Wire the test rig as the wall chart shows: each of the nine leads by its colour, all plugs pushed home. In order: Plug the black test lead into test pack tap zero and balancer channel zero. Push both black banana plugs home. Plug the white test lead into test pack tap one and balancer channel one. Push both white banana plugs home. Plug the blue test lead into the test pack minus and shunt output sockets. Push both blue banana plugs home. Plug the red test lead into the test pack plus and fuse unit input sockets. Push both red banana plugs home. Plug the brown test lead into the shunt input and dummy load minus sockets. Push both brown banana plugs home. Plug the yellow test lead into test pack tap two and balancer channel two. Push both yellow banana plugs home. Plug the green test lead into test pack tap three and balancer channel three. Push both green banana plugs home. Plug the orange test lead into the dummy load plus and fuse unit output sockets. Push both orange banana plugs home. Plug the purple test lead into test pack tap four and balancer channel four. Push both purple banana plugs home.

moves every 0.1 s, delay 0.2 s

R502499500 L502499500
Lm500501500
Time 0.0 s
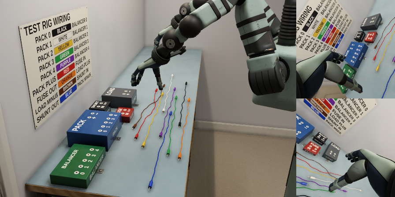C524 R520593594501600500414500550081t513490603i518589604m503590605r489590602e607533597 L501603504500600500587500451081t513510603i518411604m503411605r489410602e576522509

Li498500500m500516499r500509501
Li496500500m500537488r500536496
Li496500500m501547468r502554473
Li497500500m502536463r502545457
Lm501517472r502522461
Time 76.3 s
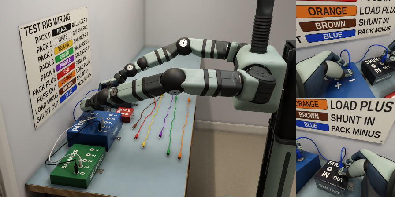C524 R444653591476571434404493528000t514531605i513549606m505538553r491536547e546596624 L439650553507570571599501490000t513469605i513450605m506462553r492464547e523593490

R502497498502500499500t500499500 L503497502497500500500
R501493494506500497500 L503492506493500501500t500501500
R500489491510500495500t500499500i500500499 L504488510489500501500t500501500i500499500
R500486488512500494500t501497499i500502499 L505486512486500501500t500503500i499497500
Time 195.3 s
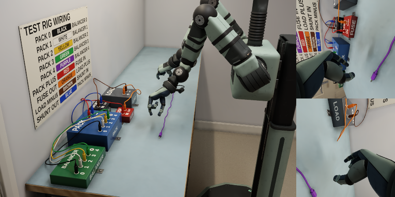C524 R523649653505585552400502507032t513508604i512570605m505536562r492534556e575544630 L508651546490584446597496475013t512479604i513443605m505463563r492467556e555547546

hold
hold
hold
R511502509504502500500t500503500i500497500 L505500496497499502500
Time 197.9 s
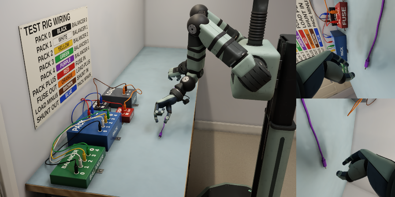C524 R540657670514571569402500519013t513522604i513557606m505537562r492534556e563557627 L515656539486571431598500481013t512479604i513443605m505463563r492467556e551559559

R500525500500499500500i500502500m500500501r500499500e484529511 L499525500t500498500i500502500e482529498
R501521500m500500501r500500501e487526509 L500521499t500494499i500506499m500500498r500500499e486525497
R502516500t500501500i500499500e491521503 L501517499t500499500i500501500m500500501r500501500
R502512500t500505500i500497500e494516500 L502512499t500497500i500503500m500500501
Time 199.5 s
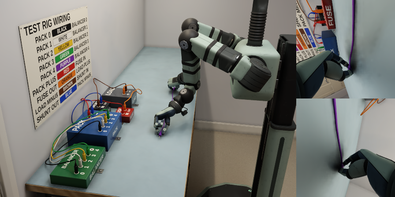C524 R540669670518571568403500526000t513531604i514550606m505537560r492534553e555570629 L514669539491571430599500487001t512470604i515451606m505463559r492466553e544572561

R498455491491523504500t501505498i500494498m500500497r500500498 L502455508510478500500t501495499i500507498r500500498e516459480
R497455488487524506500i500494498r500500498 L502455512514477501500t502494499m500500497r500500498e521458479
R494457483485522509500t501507498m500500498r500500498 L500457512518478503500t502493498r500499498e520462474
R492460479484519512500r500501498 L498460511520481505500m500500499e516469467
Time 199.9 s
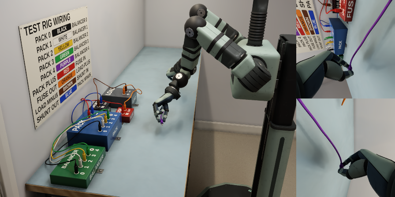C524 R539655667532577555414500551001t512530604i514550605m506537557r492534551e563557632 L515654542508578437599501514002t512472605i513452606m506463556r492466551e548560556

R488462473483517515500 L495463508522484508500e512473461
R484466467482514517500 L492466505523486509500
R479469462482511519500 L488469502524489511500
R476472459482508520500 L485472500524491512500
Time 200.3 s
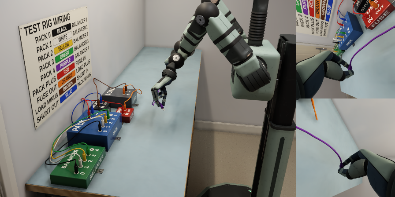C524 R535639657527593526430500572001t512530604i513550605m506537555r492535549e577542638 L513639547514593466592501539002t513472605i513452606m506463555r492465549e556546542

R474475457482505521500 L481475497524492513500e505497447
R472477455482502521500 L479477495524493514500e503503447
R469480454483500521500 L477480492523492515500
R467482452484500521500 L476482490522491515500
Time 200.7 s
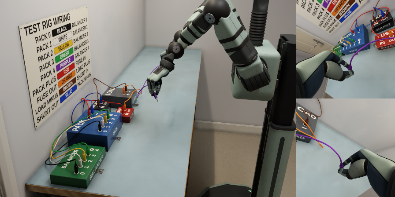C524 R524628639500600499438501578001t512530604i513550605m506537555r492535549e586537642 L506628548499600501586500551002t513472605i513452606m506463555r492465549e560540522

R466485452484500520500e488506495 L474485488521490515500
R466487453485500519500e484508493 L473487487519489515500
R464489454486499518500 L471488485517488515500
R463490455487498516500t501509498i501492498m500500499r500501499 L470490484516488515500
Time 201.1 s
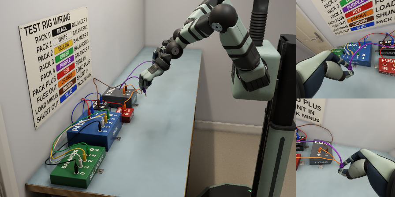C524 R506620616469591474437501578001t512530604i513550605m506537555r492535549e583539640 L493620544473591532577500564002t513472605i513452606m506463555r492465549e562544502

R463492456488497514500t501510497i501491497m500501498 L469491481513488513500
R464493459489496512500t502511496i502489496r500501498 L469493478510489511500
R465495464492495510500t501512496i502488496 L469494476508490509500
R467496469495495507500t501513495i502487495m500500499 L470496476505492507500
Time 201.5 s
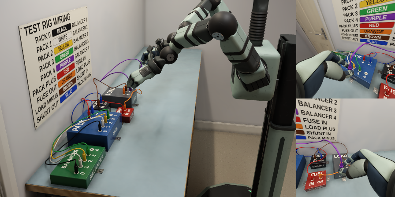C524 R490617596453577457434502575001t513530604i513550605m506538554r492536548e575544633 L479616537451576542565500576002t513472605i513452606m506463555r492465549e560549495

R472497473497496504500 L472497477502494504500t500493498
R476498478498497502500t501511496i502489496 L476497479501497502500
R487498488t502509497i502490497 L487498487
R496498496t501505498i501494498
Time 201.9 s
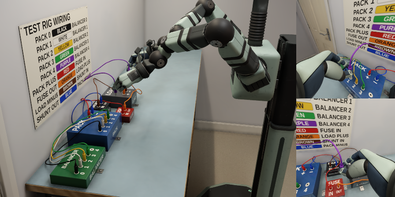C524 R478616585451572451430502572001t512531604i513550605m506538553r492536547e569549628 L467615528443571541558500581002t513472604i513452606m506463555r492465549e558552492

Rm500500501r500500501
hold
Rm500499502
R501500501
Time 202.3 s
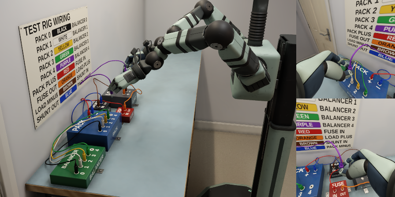C524 R476615583451571450430501571002t513530604i513550605m506538554r492536548e567551625 L465615525442570541558500581002t513472604i513452606m506463555r492465549e557554491

R501500502 L500500501
R502500502 L500500501
hold
L501499502
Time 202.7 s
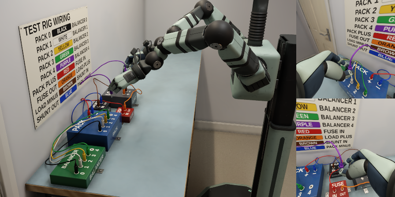C524 R476616583451572450430502571001t513530604i513550605m506537555r492536548e567551625 L465615525442571541558500581002t513472604i513452606m506463555r492465549e557554491

hold
hold
hold
B500503500
B500513499
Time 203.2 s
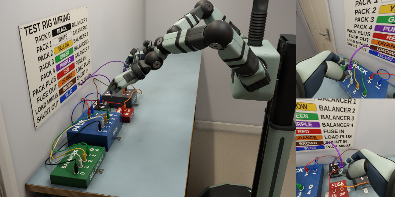C524 R476616583451572450430502571001t513530604i513550605m506537555r492536548e567551625 L465615526442571541558500581002t513472604i513452606m506463555r492465549e557554491

B501526499
B501539498
B501548498
B501553498
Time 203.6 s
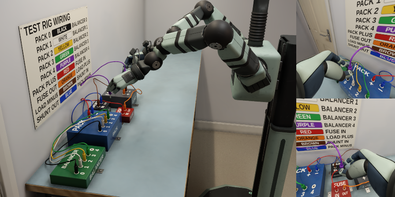C524 R474615576451571450430502571001t513530604i513550605m506537555r492536548e565551616 L463615519442571541558500581002t513472604i513452606m506463555r492465549e555554483

B502552498
R502499503500500500500 B502547498
B501538498
B500525499
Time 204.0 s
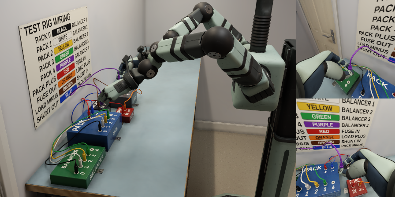C524 R470616556451572451430501572001t513530604i513550605m506537555r492536548e562551600 L458616499443570542559500581002t513472604i513452606m506463555r492465549e551554467

B500512499
hold
hold
hold
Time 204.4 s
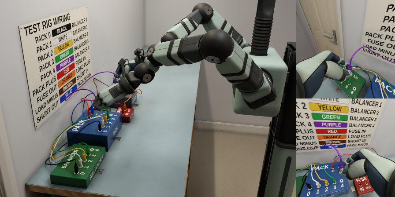C524 R468616548451572451430501572001t513530604i513550605m506537555r492536548e560551590 L456615491443570542559500581002t513472604i513452606m506463555r492465549e548554456

L501500497500499500500
hold
hold
hold
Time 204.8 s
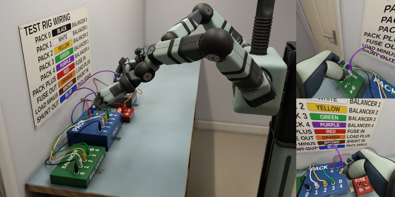C524 R468616549451572451430501572001t513530604i513550605m506537555r492536548e560551590 L456615491443571542559500581002t513472604i513452606m506463555r492465549e548554456

hold
hold
hold
hold
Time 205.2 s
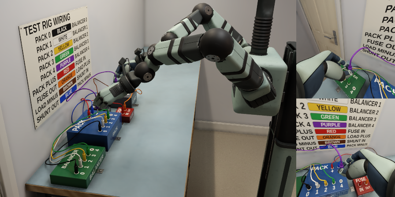C524 R468616549451572451430502572001t513530604i513550605m506537555r492536548e560551590 L456615491443571541559500581002t513472604i513452606m506463555r492465549e548554456

hold
hold
hold
R494504504500488501500 L496505503500492501500
R487510507500476502500 L490513505500484501500
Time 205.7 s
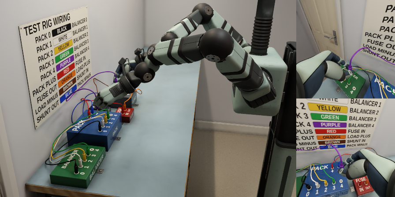C524 R468616549451572451430502572001t513530604i513550605m506537555r492536548e560551590 L456615491443571542559500581002t513472604i513452606m506463555r492465549e548554456

R484516511500472502500t500507499i501493498r500499501 L487522508500481501500
R486521510500474502500t500508498i501492497 L489528508500483501500
R491525505500477503500t501510497i502491497m500501499r500500499 L493534503500486501500
R494528501500482503500t501508497i501492497m500501498 L496538500500488501500
